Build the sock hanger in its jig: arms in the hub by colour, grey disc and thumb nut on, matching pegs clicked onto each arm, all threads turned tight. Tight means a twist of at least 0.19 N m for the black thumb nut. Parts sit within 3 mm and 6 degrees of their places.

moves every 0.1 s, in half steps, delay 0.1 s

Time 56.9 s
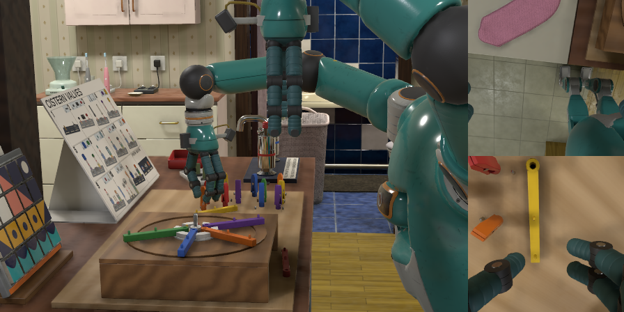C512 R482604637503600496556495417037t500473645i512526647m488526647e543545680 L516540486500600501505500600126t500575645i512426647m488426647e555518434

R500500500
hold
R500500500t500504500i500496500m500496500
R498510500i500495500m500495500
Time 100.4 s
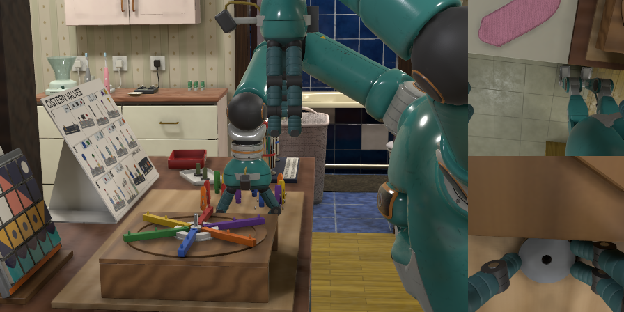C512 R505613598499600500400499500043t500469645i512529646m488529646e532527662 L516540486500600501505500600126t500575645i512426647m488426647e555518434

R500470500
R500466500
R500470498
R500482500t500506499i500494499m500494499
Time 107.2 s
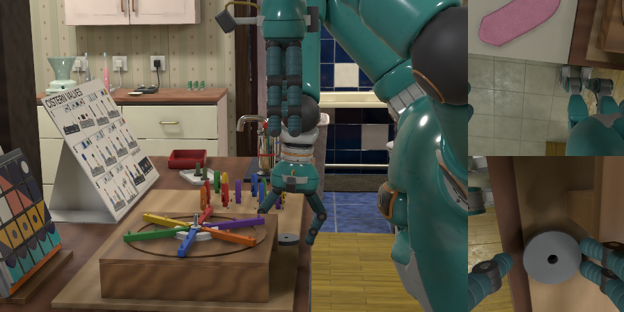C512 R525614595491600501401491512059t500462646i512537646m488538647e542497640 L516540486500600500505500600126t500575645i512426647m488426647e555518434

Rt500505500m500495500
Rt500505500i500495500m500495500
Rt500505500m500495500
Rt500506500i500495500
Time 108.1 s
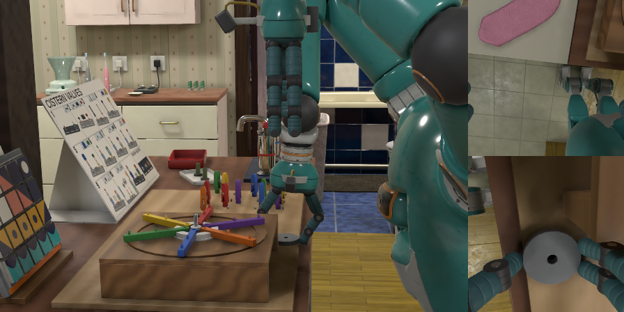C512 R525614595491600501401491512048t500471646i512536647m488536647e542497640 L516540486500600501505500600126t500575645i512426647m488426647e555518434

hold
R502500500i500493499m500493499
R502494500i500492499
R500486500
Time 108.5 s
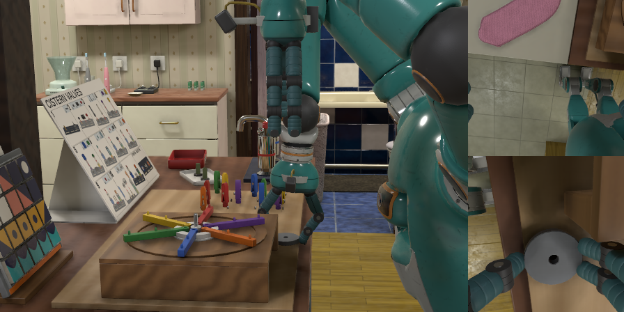C512 R525614595491600501401491512045t500474646i512535647m488535647e542497640 L516540486500600500505500600126t500575645i512426647m488426647e555518434

R498480500e509504524
R494476500e508512536
R490474502e506518540
R490480502e503516530
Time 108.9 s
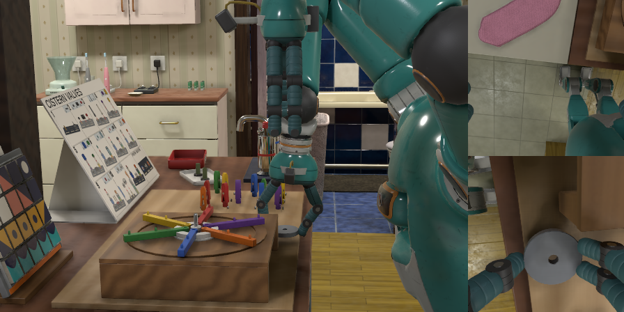C512 R524609595491600501401491511044t500473646i512535647m488534647e544498645 L516540486500600501505499600126t500575645i512426647m488426647e555518434

Re501508512
hold
hold
R500496500
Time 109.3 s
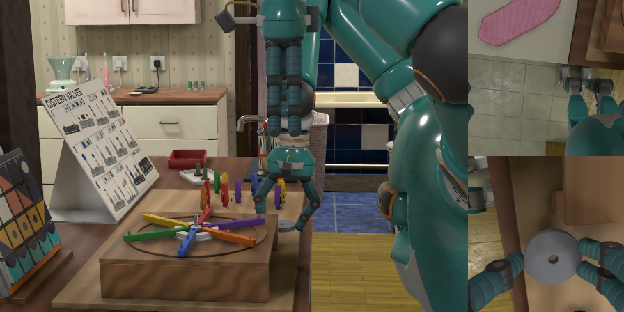C512 R523607595491600501401491511044t500473646i512535647m488534647e545500649 L516540486500600501505500600126t500575645i512426647m488426647e555518434

R498478500e509506518
R496454496e516512535
R485432485e512518538
R471420469e495522522
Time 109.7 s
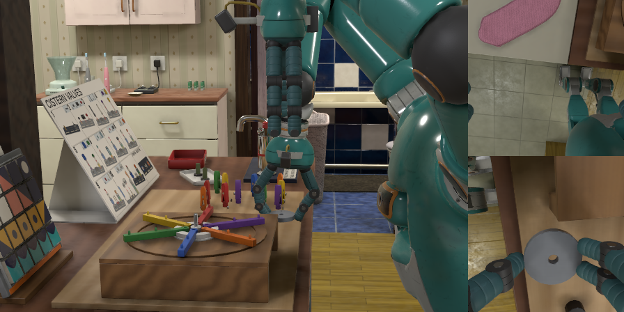C512 R523600595491600501401491512044t500473646i512535647m488534647e546501653 L516540486500600501505499600126t500575645i512426647m488426647e555518434

R448430448500500500500e462528494
R431448431e435534469
R421466421e420542451
R418476419498500500500e429532437
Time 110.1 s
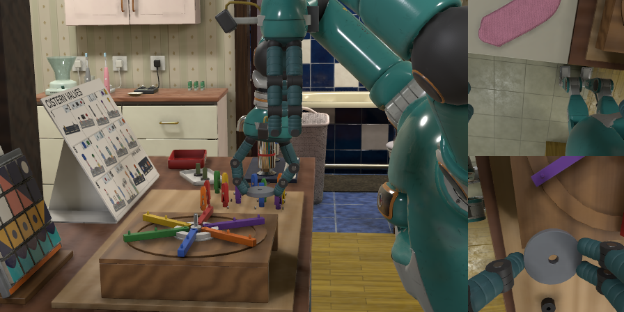C512 R511587582491600500401491511044t500473646i512535647m488534647e540507653 L516540486500600500505500600126t500575645i512426647m488426647e555518434

R418482417
R418484417498500502500
R423494421
R431504431498500504500
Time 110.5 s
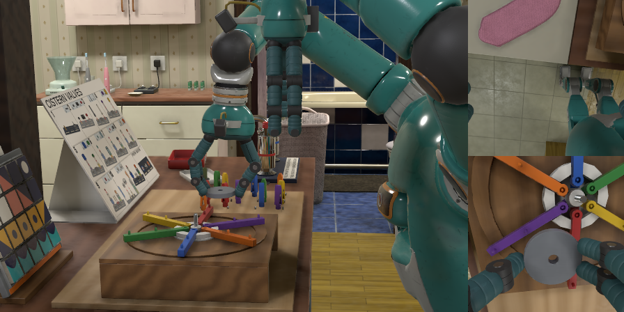C512 R493583565492600499401492512044t500473646i512535647m488534647e526512637 L516540486500600500505500600126t500575645i512426647m488426647e555518434

R454520456
R477530479
R494522494
R498508500
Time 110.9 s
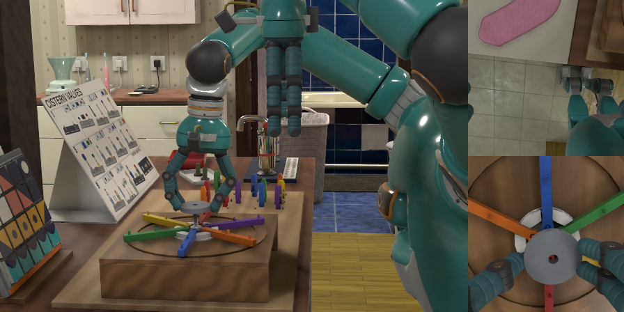C512 R485587556491600499401491512044t500473646i512535647m488534647e520517625 L516540486500600500505500600126t500575645i512426647m488426647e555518434

hold
hold
R502502500498500500500
R502504500
R502506500
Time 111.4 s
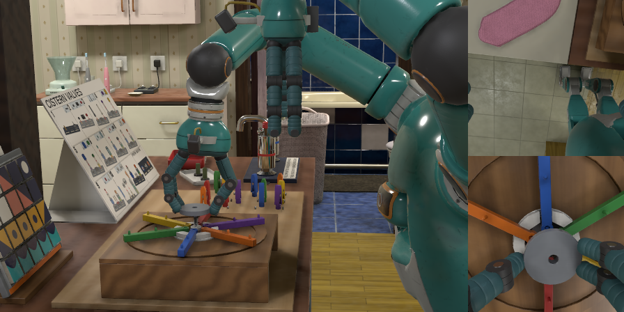C512 R485588556490599498401490512044t500473646i512535647m488534647e520517626 L516540486500600501505500600126t500575645i512426647m488426647e555518434

R500508500
R500508500e502496496
R500508500
hold
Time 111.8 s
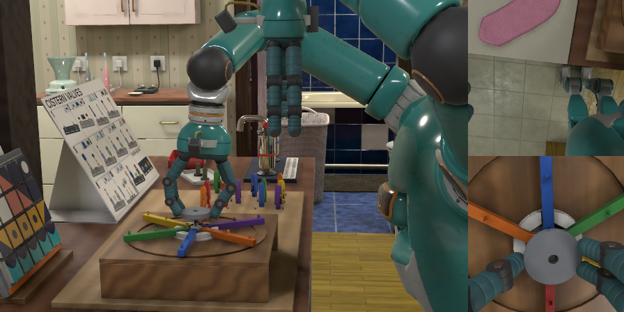C512 R485589556490600498401491512044t500473646i512535647m488534647e520517626 L516540486500600500505500600126t500575645i512426647m488426647e555518434

hold
hold
R500506500
R500512500
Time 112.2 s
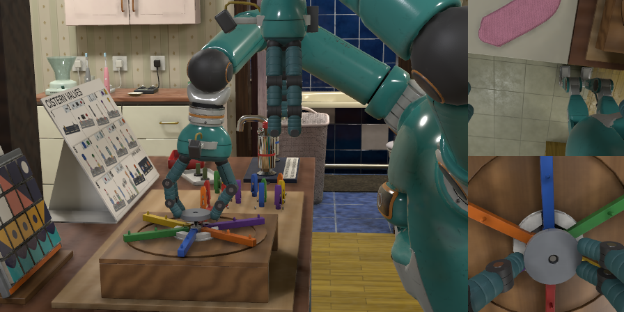C512 R485590556490599498401490512044t500473646i512535647m488534647e520517625 L516540486500600501505500600126t500575645i512426647m488426647e555518434

R500514500
R500512500
R500510500
R500508500
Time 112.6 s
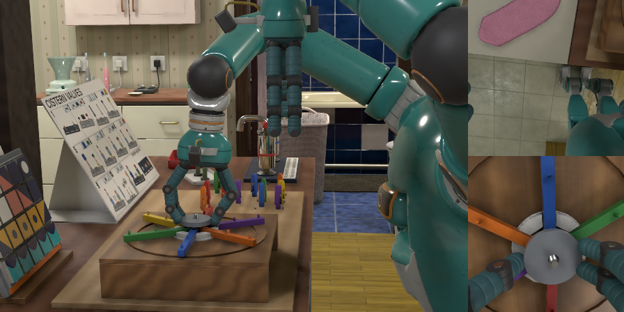C512 R485593556490599498401491512044t500473646i512535647m488534647e519518625 L516540486500600500505500600126t500575645i512426647m488426647e555518434

R500506500
hold
hold
R498502500t500503500i500496500m500498500
R496500500t500500501i500499500m500499500
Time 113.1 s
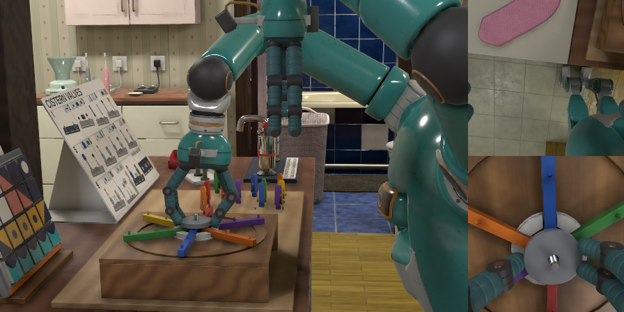C512 R485593556490600498401491512044t500473646i512535647m488534647e519519625 L516540486500600500505500600126t500575645i512426647m488426647e555518434

R494500500t500499500i500502500m500502500
Rt500498500i500503500m500503500
R496500502t500497499i500504500m500505500
R496496502i500502500m500502500
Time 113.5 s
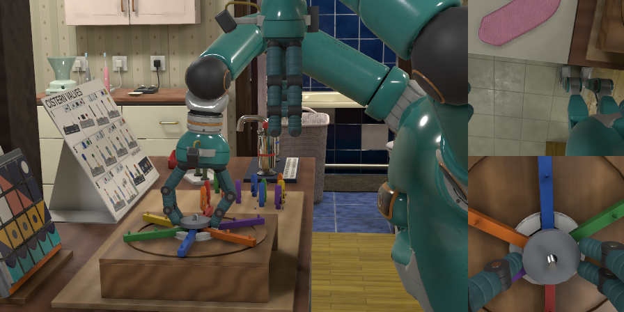C512 R484593556490600498401491512049t500471646i512537647m488536647e519519625 L516540486500600500505500600126t500575645i512426647m488426647e555518434

R498480502500496500500t500498499i500499500m500499500
R504464508500490500500i500497500m500497500
R515468529500474498500t500499500
R526482555500454496500t500495500
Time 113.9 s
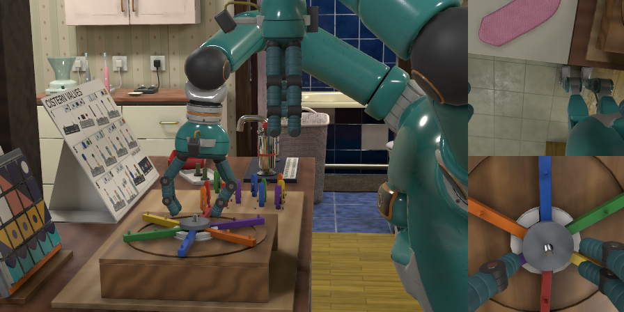C512 R485588558490600497401491506051t500468645i512537647m488536647e520518627 L516540486500600501505499600126t500575645i512426647m488426647e555518434

R533496577502438496500e522506585
R540502588502428496500t500497500i500499500e530508593
R542506590502424496500
R542510590502424496500
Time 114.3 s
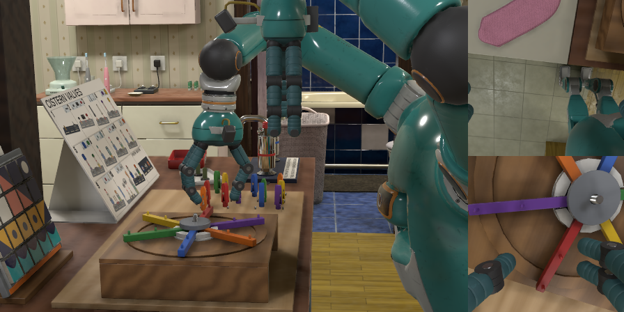C512 R492587575495600495409493460054t500464645i512536647m488535647e524519643 L516540486500600501505499600126t500575645i512426647m488426647e555518434

R542512590504424498500
R542514590504424498500
R542518590504424498500e551522572
R542520588504424498500
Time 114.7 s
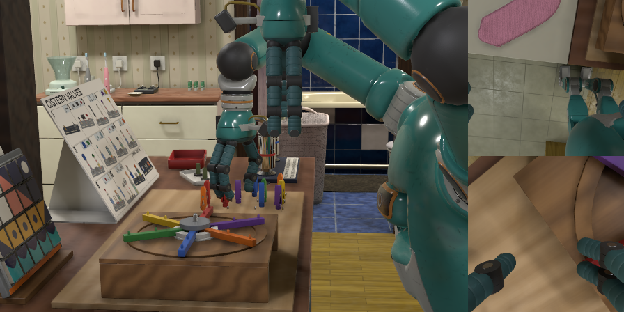C512 R502590594498600495444495417054t500464645i512535647m488535647e533525663 L516540486500600501505499600126t500575645i512426647m488426647e555518434

R542524588506422498500
R542528588504422500500
R540534584504424500500
R537540578504430500500
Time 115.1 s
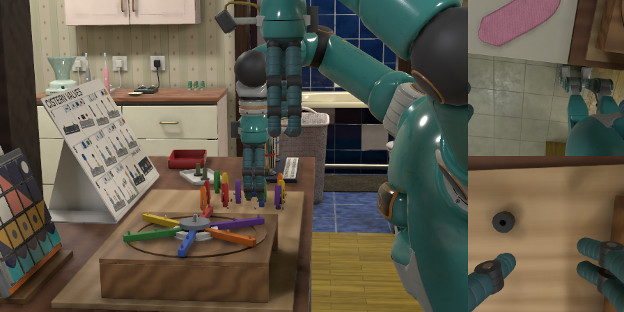C512 R510595613500600498498498400054t500464645i512535647m488535647e547531678 L516540486500600501505499600126t500575645i512426647m488426647e555518434

R526544557502444500500
R515542533502462500500
R507526514502480500500
R502508504
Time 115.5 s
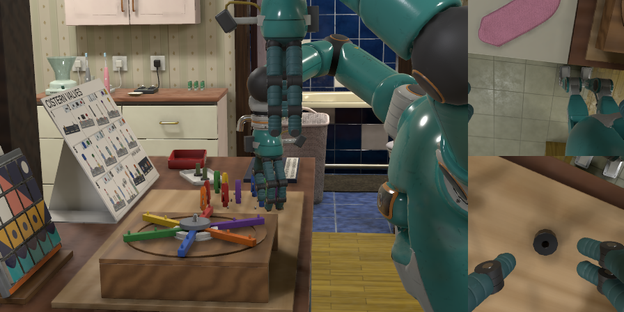C512 R516604624500600500534500406054t500464645i512535647m488535647e558536685 L516540486500600501505499600126t500575645i512426647m488426647e555518434

hold
hold
R500510500500492500500t500505500i500495500m500495500
R500520500500482500500
R500528500500476500500t500505500i500495500m500495500e496498498
